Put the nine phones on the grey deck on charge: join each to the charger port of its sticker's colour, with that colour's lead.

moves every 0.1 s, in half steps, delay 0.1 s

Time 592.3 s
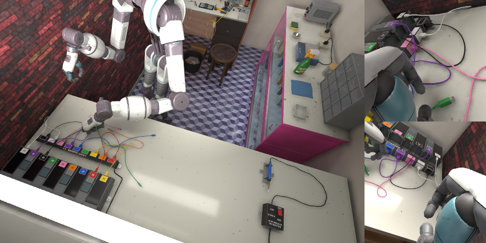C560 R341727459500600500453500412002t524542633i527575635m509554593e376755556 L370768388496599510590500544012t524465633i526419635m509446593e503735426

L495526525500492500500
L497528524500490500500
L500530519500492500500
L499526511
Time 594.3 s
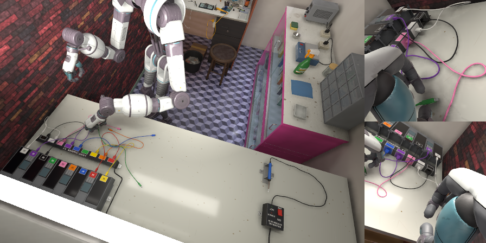C560 R341727459500600500453500412002t524542633i527575635m509554593e376755556 L370772395495599510586499551013t524465633i526419635m509446593e505740431

hold
hold
L503492489t500499500i500501500
L508482477
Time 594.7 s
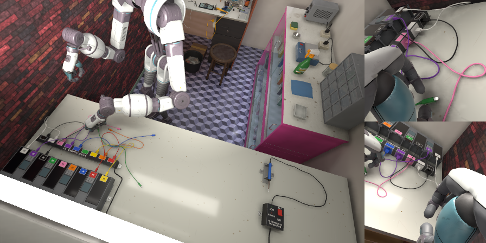C560 R341727459500600500453500412002t524542633i527575635m509554593e376755556 L370772395495599510586499551013t524465633i526419635m509446593e505740431

L510478472
L509480474
L505488484
hold
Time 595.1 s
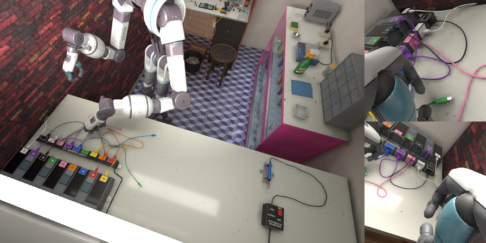C560 R341727459500600500453500412002t524542633i527575635m509554593e376755556 L372768389495599509586500551011t524464633i526419635m509446593e506737428

L500500500
hold
hold
hold
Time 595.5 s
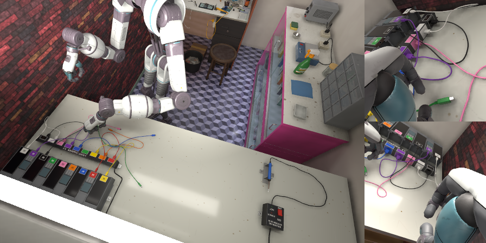C560 R341727459500600500453500412002t524542633i527575635m509554593e376755556 L372768389495599509586500551011t524464633i526420635m509446593e506737428

hold
hold
hold
hold
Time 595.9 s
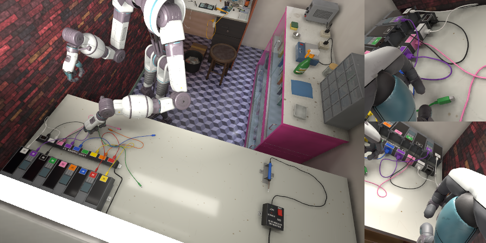C560 R341727459500600500453500412002t524542633i527575635m509554593e376755556 L372768389495599509586500551011t524464633i526420635m509446593e506737428

hold
hold
Lt500498500i500503500
Lt500496500i501505500
hold
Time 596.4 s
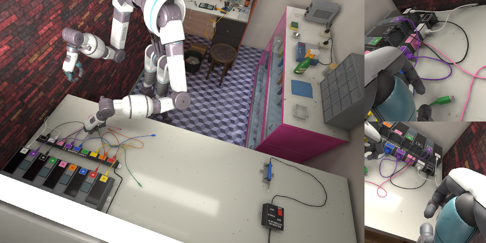C560 R341727459500600500453500412002t524542633i527575635m509554593e376755556 L372768389495599509586500551010t524463633i526421635m509446593e506737428

Lt500497500i500502500
Lt500498500
Lt500500499i500502499
Lt500501500i500501500
Lt500500499
L497504505499502502500t500499500
L493512512496510507500i500499500
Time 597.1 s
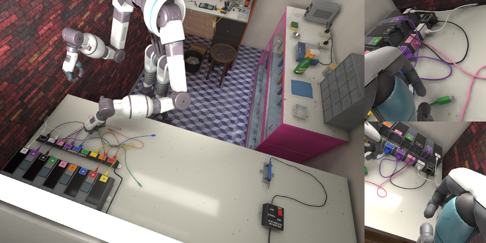C560 R341727459500600500453500412002t524542633i527575635m509554593e376755556 L372768389495599509586500551005t524460633i527425635m509446593e506737428

L489520518494516514500
L489522520493516517500
L493522517495514516500
L495524510
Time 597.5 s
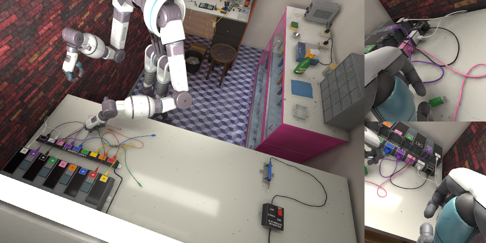C560 R341727459500600500453500412002t524542633i527575635m509554593e376755556 L370772393486599506591511541004t524459633i527424635m509446593e511738431

L499522502
L502512501
L507504502
L511500503
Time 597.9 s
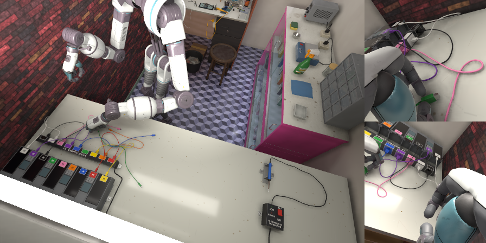C560 R341727459500600500453500412002t524542633i527575635m509554593e376755556 L370775394483598506591513539004t524459633i527424635m509446593e512739432

L511500503
L511502503
L509504503
L509506501
